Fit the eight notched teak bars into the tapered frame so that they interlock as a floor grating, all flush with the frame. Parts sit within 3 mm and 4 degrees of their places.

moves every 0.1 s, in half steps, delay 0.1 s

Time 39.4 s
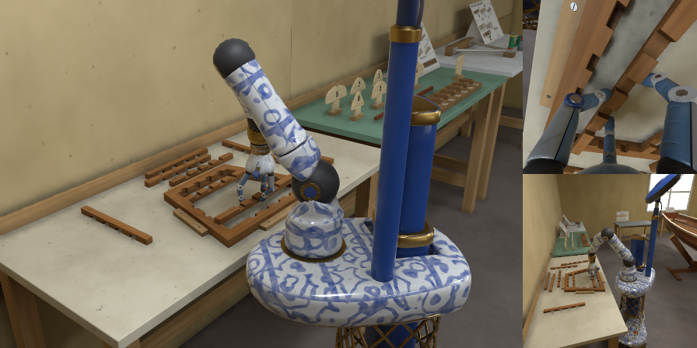C525 R497684619501600500421500562061t500494645i547527646m452527646e482566560

R499506502
R500510500
R500512500502500501500
R500512500
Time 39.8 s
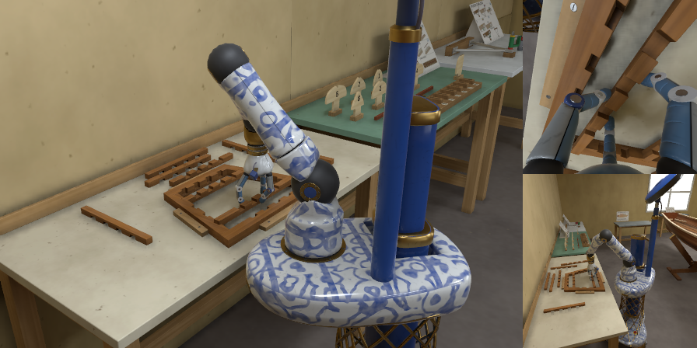C525 R497686619504600497421505562061t500494645i547527646m452527646e479569561

R501510498
R500508500
R502504501
hold
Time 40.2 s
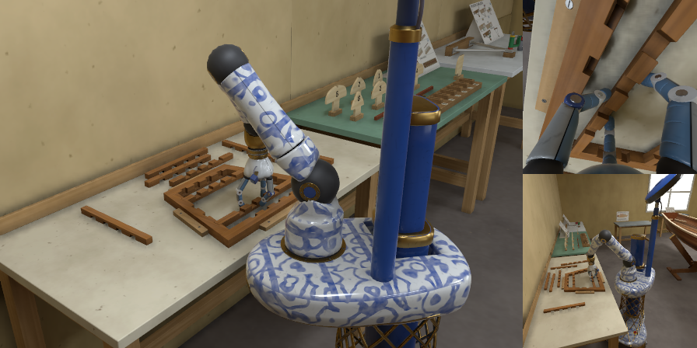C525 R497688619503600498421504562061t500494645i547527646m452527646e479570563

hold
R500500500t500490501i509505501m491505501
Rt500485500i514508499m486508499
Rt500488498i517510497m483510497
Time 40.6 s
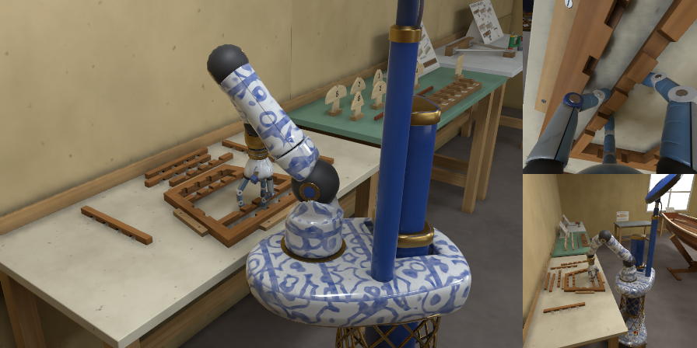C525 R497688619503600498421504562067t500491645i550529646m450528646e479570563

Rt500491500i513508498m488507498
R500500500t500500501i502502500m498502500
Rt500503502i496498502m504498502
hold
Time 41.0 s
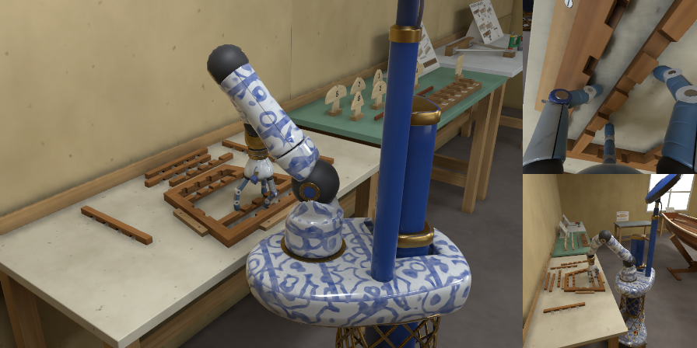C525 R497688619503600498421504562094t500481646i564537645m437536645e479570563

Rt500503501
Rm502499501
hold
hold
R500490500
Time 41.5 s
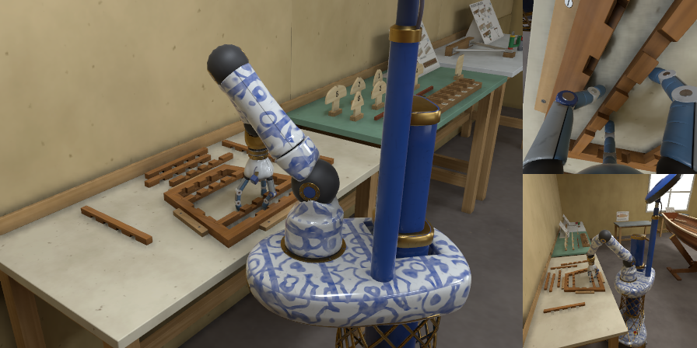C525 R497688619503600498421504562085t500484647i559534646m441533647e479570563

R500480500
R500468500
R500460500
R500462500e507486478
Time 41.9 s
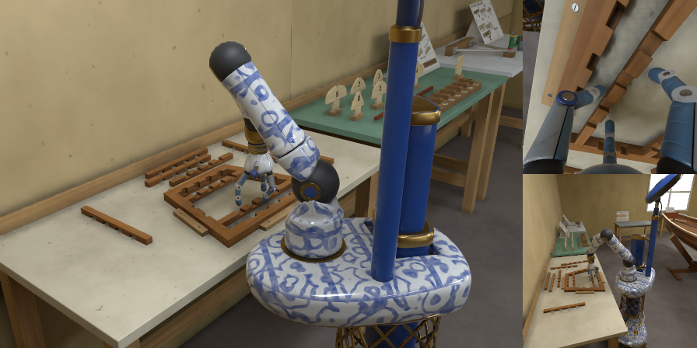C525 R497683619503600498421504562085t500484647i559534646m442533647e481568560

R500468500e503490481
R498480499
R500494500
hold
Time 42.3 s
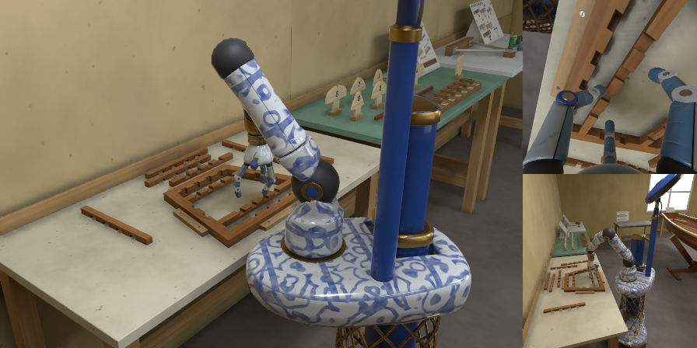C525 R497677619503600498422504562085t500484647i559534646m442533647e482565556

hold
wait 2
R500494500
R500482500e500482500
R500466500e499466502
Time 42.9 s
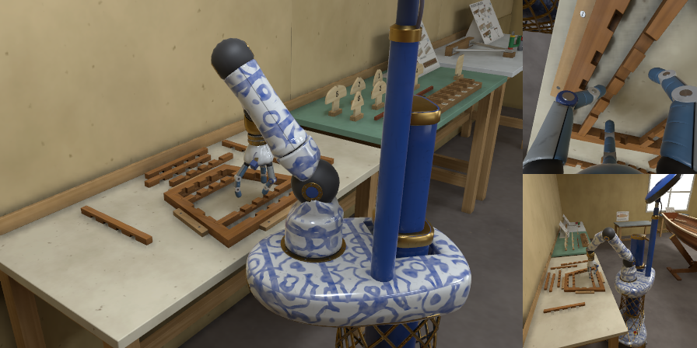C525 R497677619503600498422504562085t500484647i559534646m442533647e482565556

R500456500e500458500
R500454500e502458497
R500460500e500460500
R500474500e497470505
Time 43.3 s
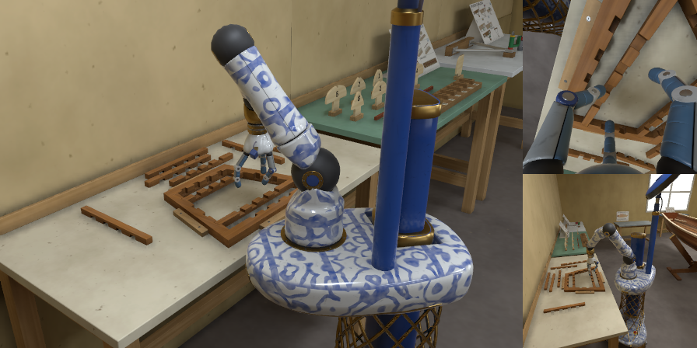C525 R497668619503600498421504562085t500484647i559534646m442533647e483556556

hold
hold
hold
hold
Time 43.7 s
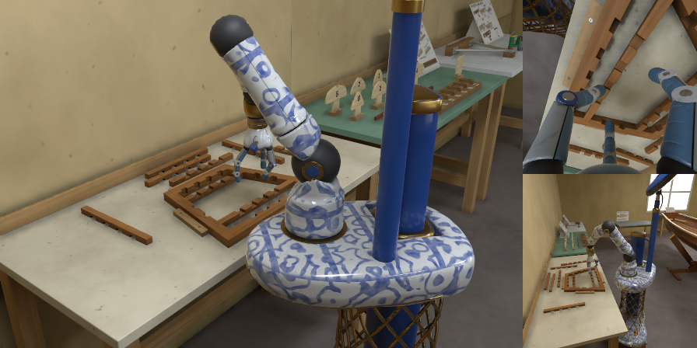C525 R497665619503600498422504562085t500484647i559534646m442533647e482553556

hold
R500500500
B498496500
B494489500
B490483500
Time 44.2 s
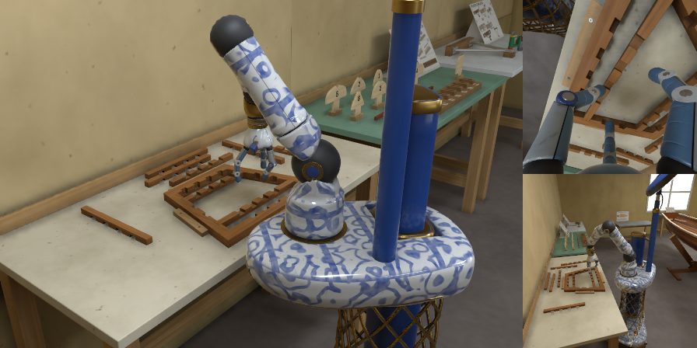C525 R497664619503600498421504562085t500484647i559534646m442533647e482553557

B487478500
B484473500
B481469499
B480466499
